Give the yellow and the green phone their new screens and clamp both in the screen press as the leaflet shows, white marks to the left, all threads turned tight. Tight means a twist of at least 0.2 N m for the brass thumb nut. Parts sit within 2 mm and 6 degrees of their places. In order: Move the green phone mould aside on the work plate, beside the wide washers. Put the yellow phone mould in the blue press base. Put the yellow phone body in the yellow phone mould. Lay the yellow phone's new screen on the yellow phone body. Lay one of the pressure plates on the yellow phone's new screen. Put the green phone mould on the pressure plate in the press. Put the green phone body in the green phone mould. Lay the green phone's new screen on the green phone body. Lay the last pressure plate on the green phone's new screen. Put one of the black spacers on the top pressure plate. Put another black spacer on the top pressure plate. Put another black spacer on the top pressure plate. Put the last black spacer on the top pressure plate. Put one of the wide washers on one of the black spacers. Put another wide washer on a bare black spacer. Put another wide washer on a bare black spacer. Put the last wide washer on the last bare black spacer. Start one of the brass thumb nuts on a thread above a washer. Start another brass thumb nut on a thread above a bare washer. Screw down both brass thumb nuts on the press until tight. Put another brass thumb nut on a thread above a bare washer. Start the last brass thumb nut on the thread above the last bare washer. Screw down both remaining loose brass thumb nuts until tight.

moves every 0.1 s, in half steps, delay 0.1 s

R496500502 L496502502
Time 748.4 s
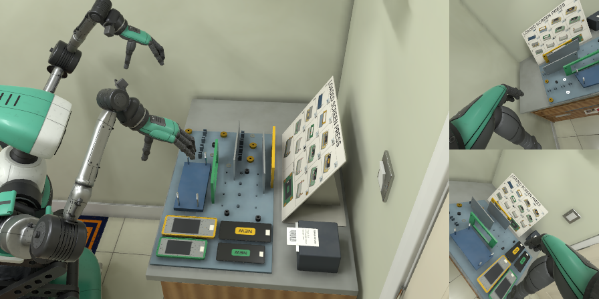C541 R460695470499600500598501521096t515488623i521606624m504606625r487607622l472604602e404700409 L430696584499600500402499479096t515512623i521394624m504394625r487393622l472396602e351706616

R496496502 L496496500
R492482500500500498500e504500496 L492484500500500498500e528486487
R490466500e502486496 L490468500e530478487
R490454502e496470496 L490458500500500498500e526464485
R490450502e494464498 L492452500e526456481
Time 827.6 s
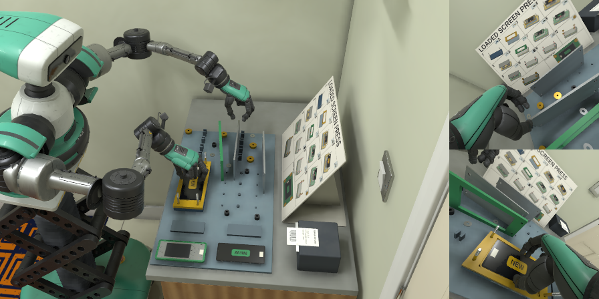C541 R469756512505600499599495486044t515517624i524576625m506576625r490540566l479539560e435691432 L508737563499600500401499510022t515471624i523434625m506434625r490459566l479460559e415696622

R502514498500488500500e498498494
R500516500500492498500e498500496
R500514500500496498500
R498512500
hold
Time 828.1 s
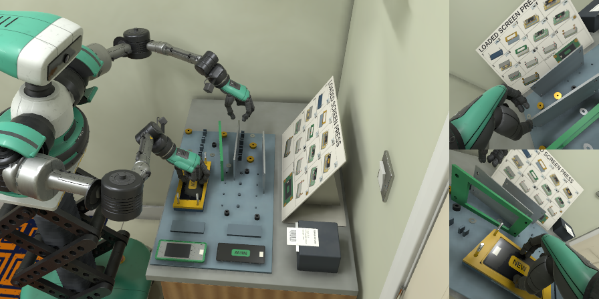C541 R470759512506600500600494492044t515517624i524576625m506576625r490540566l479539560e435691430 L508737563499600500401499510022t515471624i523434625m506434625r490459566l479460559e415696622

R496508498500502500500
R496508498500506500500
R494508498498510500500
R492508500498512500500
R492508500500510500500
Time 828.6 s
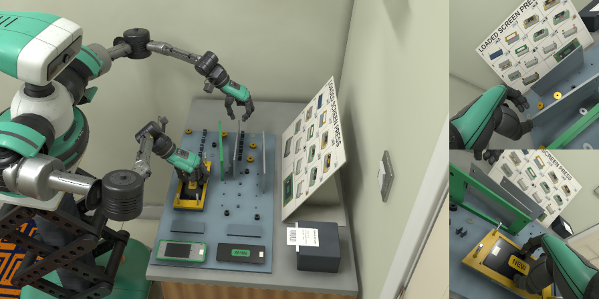C541 R469759511505600499599495487043t515519624i524576625m506576625r490540566l479539560e435691431 L508737563499600500401499510022t515471624i523434625m506434625r490459566l479460559e415696622

Rt501499501
R496506500
R496500500t502497501
R496492500
R498486500
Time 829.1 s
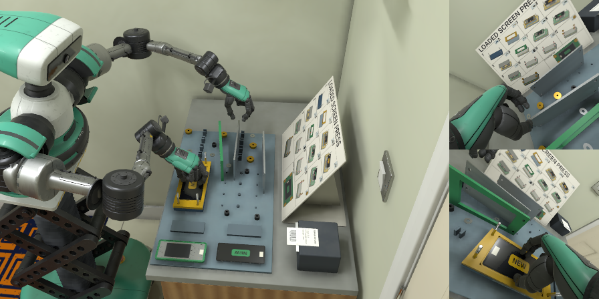C541 R468758511505600499599495484043t516518625i524576625m506576625r490540566l479539560e435692432 L508737563499600500401499510022t515471624i523434625m506434625r490459566l479460559e415696622

R498484500t500499500
R496490500t499500499
hold
hold
hold
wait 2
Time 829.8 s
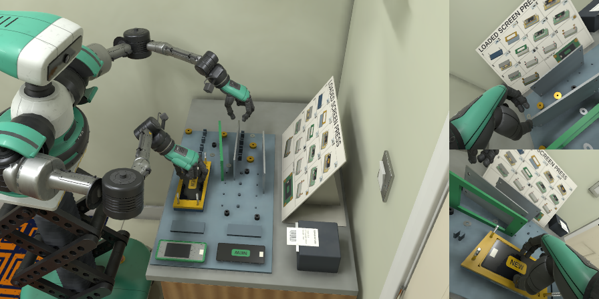C541 R468756511505600499599495484044t515517624i524576625m506576625r490540566l479539560e435691432 L508737563499600500401499510022t515471624i523434625m506434625r490459566l479460559e415696622

hold
R502502490500498502500
R507504478500496506500
R513504466502492512500
R515506458504490514500
R513508464502492512500e485498460
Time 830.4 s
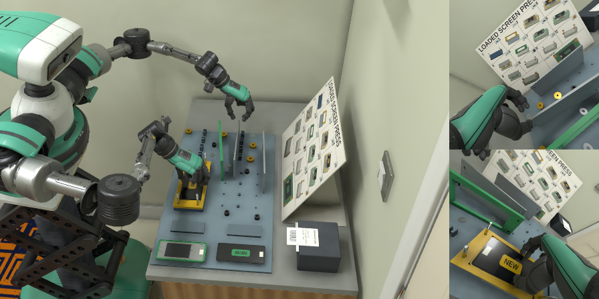C541 R471757506499600500599501488044t515517624i524576625m506576625r490540566l479539560e434690427 L508737563499600500401499510022t515471624i523434625m506434625r490459566l479460559e415696622

R507512476502494508500e491500478
R502512488500496504500
R498510496
R496506500
R494504500
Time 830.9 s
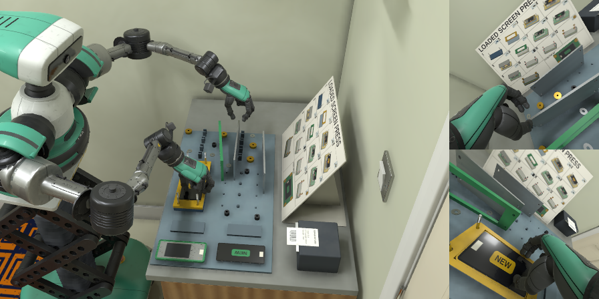C541 R472759502494600501600506492044t515517624i524576625m506576625r490540566l479539560e431690420 L508737563499600500401499510022t515471624i523434625m506434625r490459566l479460559e415696622

R490502500
R490502500
R490502500i500499500
R492502500
R492502500
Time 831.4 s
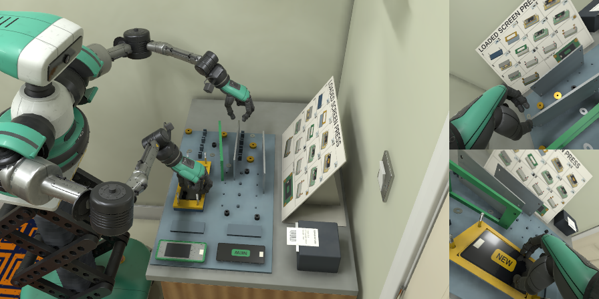C541 R471759502494600501600506492044t515517624i524576625m506576625r490540566l479539560e431690420 L508737563499600500401499510022t515471624i523434625m506434625r490459566l479460559e415696622

hold
R496496500
R498490504
R496486516500500498500
R493488526500500494500
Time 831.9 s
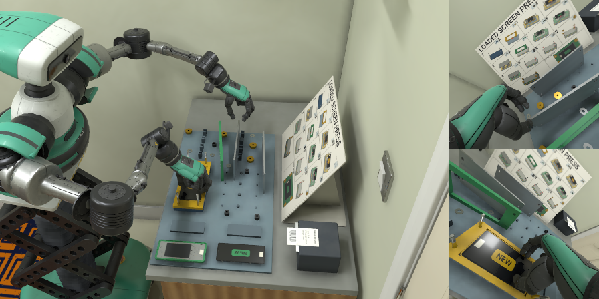C541 R470758502494600501600506492044t515517624i524575625m506576625r490540566l479539560e431690420 L508737563499600500401499510022t515471624i523434625m506434625r490459566l479460559e415696622

R491492530500500492500
R491496526500500492500
R492500516
hold
hold
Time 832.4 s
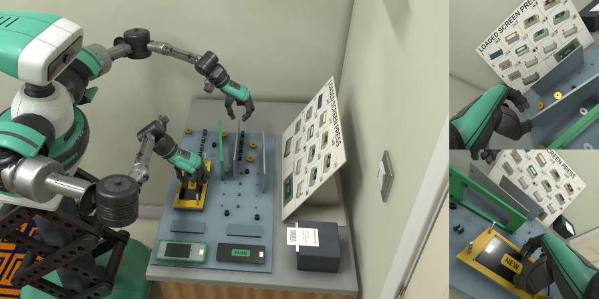C541 R469756508499600501600501492044t515517624i524575625m506576625r490540566l479539560e433690426 L508737563499600500401499510022t515471624i523434625m506434625r490459566l479460559e415696622

hold
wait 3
R498490500 L496502484
R498478500 L493504468t501496499i500502499m500502499
R498470500e500484500 L491508448t500499500i500502500m500502500
R498472498 L490512438t500498500i500501500m500501500
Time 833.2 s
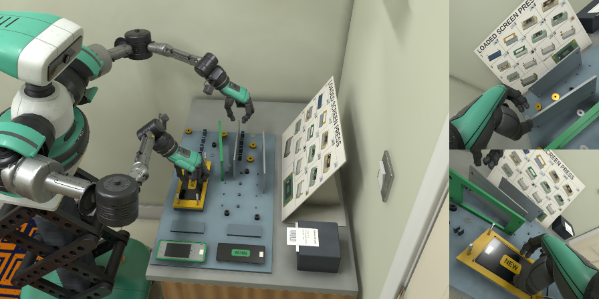C541 R469754508499600501600501492044t515517624i524575625m506576625r490540566l479539560e433689425 L507738560499600500401499510021t515471624i523435625m506435625r490459566l479460559e417697621

R498482500 L491516444t501494499i500503500m500502500r500500498l500500498
R496494500 L493516462t500500501i500501500m500501500r500500501l500501500
L496510482t500499500i500501500m500501500r500500501
Lt500494498i500503499m500504499r500500499l501500499
Lt500499500i500499500m500500501r501500500l501500500
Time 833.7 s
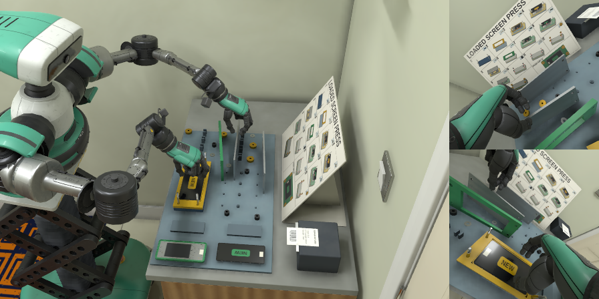C541 R469749508499600501600501492044t515517624i524575625m506576625r490540566l479539560e433686425 L506741548499600500401499510016t515468624i523437625m506437625r490460566l478461559e422700616

Lt500496499i500502500m500501500r500500499l500500499
Lt501494498i500503499m500502499r500500497l500500498
Lt500504501i500500501m500499500r500500501l500500501
Lm500499501
Lr500500502
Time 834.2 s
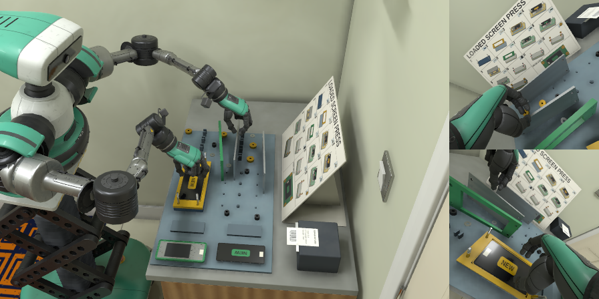C541 R469749508499600501600501492044t515517624i524575625m506576625r490540566l479539560e433686425 L506741548499600500401499510010t516464623i523439625m506439624r490460565l479461558e422700616

hold
hold
L498506500
L498512498
L498520498
L498524498
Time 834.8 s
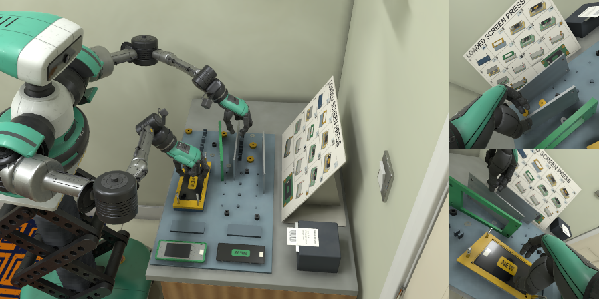C541 R469749508499600501600501492044t515517624i524575625m506576625r490540566l479539560e433686425 L506742548499600500401499510016t515469624i523438626m506438625r490460566l479461559e422700616

L498526500
L496524500
L496518500
L496512500
hold
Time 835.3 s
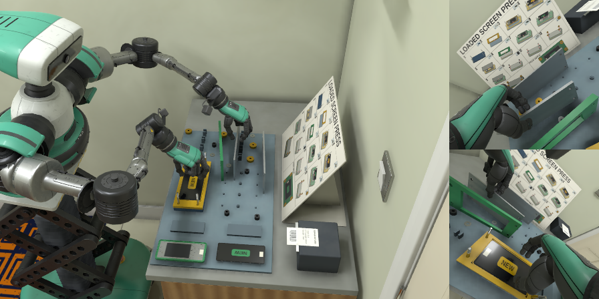C541 R469749508499600501600501492044t515517624i524575625m506576625r490540566l479539560e433686425 L506748548499600500401499510016t515469624i523438626m506438625r490460566l479461559e422702616

hold
hold
Rt500494500i500507500m500506500 Lt500495500i500506500m500505500
Rt500489500i500512500m500512500
Rt500484500i500517500m500516500 Lt500495500i500507500m500506500
Rt500482500i500515500m500518500 Lt500496500i500507500m500506500
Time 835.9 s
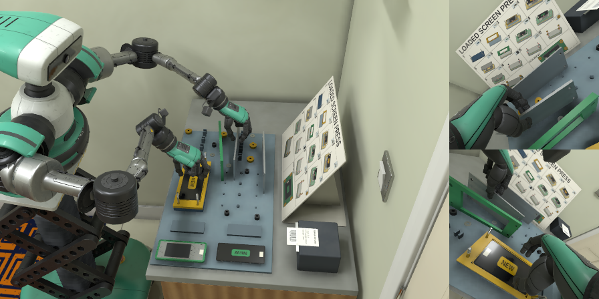C541 R469749508499600501600501492059t515510624i524584625m506584625r490540566l479539560e433686425 L506748548499600500401499510007t515465624i523443626m506442626r490460566l479461559e422702616

Rt500484500i500517500m500518500 Lt500496500i500506499m500506500
Rt500486499i500513499m500514500 Lt500499500i500504499m500503500
L498502500t501492497i499505498m500502498l500500499
R498500500500500496500 L498500500t501485494i498507497m499505496r500500497l500500498
R502494500500498484500 L498492500t502480492i498509496m499507495l501500497
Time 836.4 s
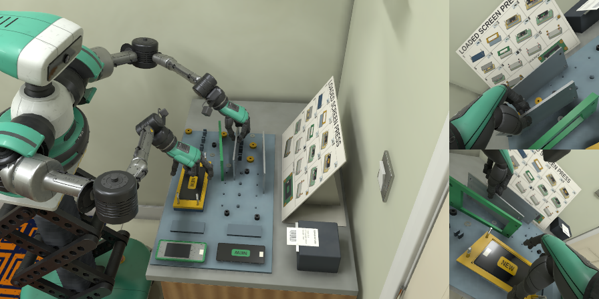C541 R469749508499600501600501492096t515488623i524605625m506606625r490540566l479539560e433686425 L506748548499600500401499510001t515463624i524447626m506446625r490460566l479461559e422702615

R504486500499498470500 L496478498t502482493r500500497l501499497
R512468500503494452500 L496460494498498500500t502482493i497511496m500508496r500500497
R522454501504492438500e498486496 L498444486496494500500r500500497l501499498
R530444501506492430500e498486498 L499430468494488500500r500500497l500500498
R534440501508492428500e500492500 L501424452492482500500
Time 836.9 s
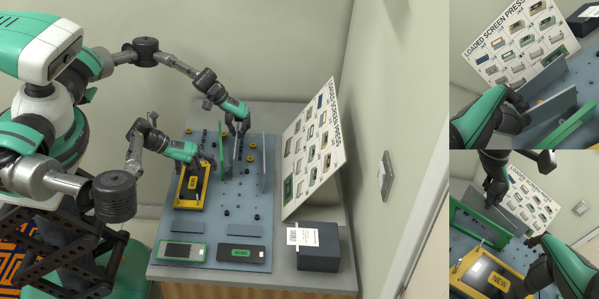C541 R474743508532595503595468495096t515488623i524605624m506606625r490540566l479539560e433684424 L506741547499600498400499508000t515462624i524447626m507447625r490460561l479460555e423701615

R538438501510490430500e500498498 L500420442490480500500r500499497l500500498e555482449
R540438499510490430500e500502502 L500420440492482500500
R542438499514492430500e502506506 L500416440492482498500
R542440501516492430500e506510516 L498418440490482498500r499499498l500499499
R540448501518492429500e506534514 L498422440490482498500
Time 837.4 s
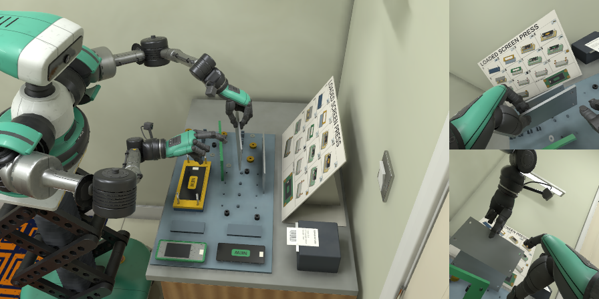C541 R487724509582556515557418496096t515488623i524605624m506606625r490540566l479539560e433682425 L507720532500600491400499492000t515462624i523447626m507447625r490459558l479460553e434695604

R536454501518490431500e502562506 L500422442492482498500
R526470499517492446500e498572502 L501436452492484498500m499507497r500499499l500499499
R514484498513496460500e498560508 L497454466492486498500
R504494498507498478500e498536508 L496474484
hold
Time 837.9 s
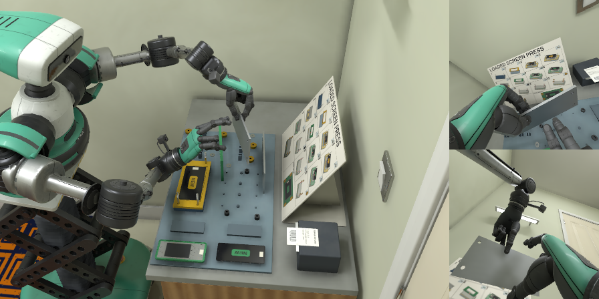C541 R496712509597505525509402484096t515488623i524605624m506606625r490540566l479539560e434694427 L508703518502599484403498476000t515462624i523447626m507447625r490458556l478458551e442688591

R498500502500500498500
hold
hold
hold
hold
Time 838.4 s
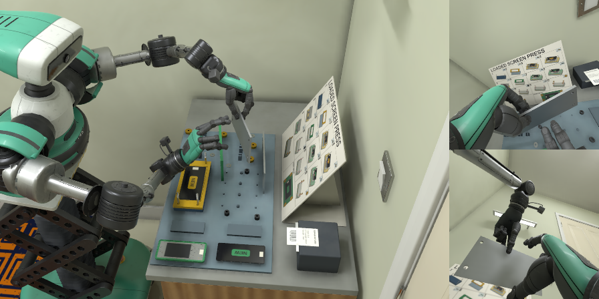C541 R497712509597501525506402483096t515488623i524605624m506606625r490540566l479539560e433696427 L508702518503599483403499476000t515462624i523447626m507447625r490458556l478458551e443687591

R496500500 L496498500
hold
hold
R496500500
hold
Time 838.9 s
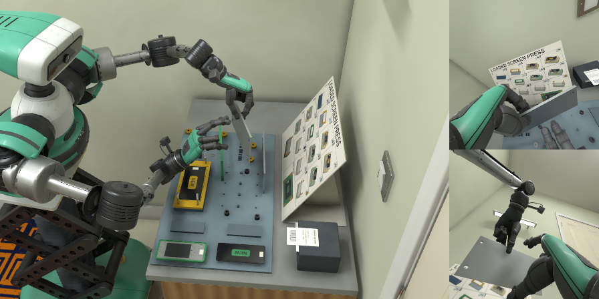C541 R497712509597501525506402483096t515488623i524605624m506606625r490540566l479539560e433696427 L508702518503599483403499476000t515462624i523447626m507447625r490458556l478458551e443687590

hold
R500498504498500500500 Lt503481493r500499500
R504496508498502502500
R510496514496504504500
R514496518494504506500
R520496515
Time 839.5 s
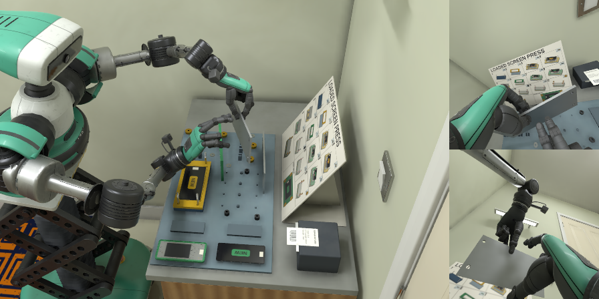C541 R499711511597504524508401485096t515488623i524605624m506606625r490540566l479539560e434695428 L508702518503599483403499476000t515462624i523447626m507447625r490457556l478458551e443687590

R522498513498500502500
R524502511
R524500507
R516500504
R508500502e504502514
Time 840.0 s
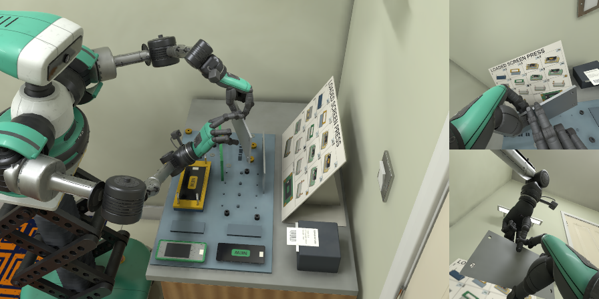C541 R506711514597506523509401486096t515488623i524605624m506606625r490540566l479539560e435696432 L508702518503599483403499476000t515462624i523447626m507447625r490457556l478458551e443687590

hold
R498500502
hold
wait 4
Rt500504501i500495501m500495500
R498502498i500495501 Lt504482493
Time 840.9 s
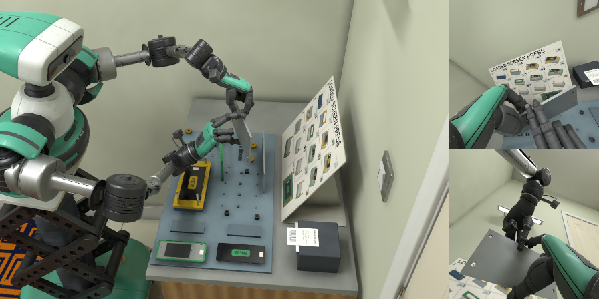C541 R507711514597506523509401486096t515488623i524605624m506606625r490540566l479539560e435695433 L508702518503599483403499476000t515462624i523447626m507447625r490457556l478458551e443687590

Rt500505501i500495500m500495500
Rt500507501i500504499m500495500
Rt500502500m500495500
Rm500495500
Rt500506501i500499500m500497500
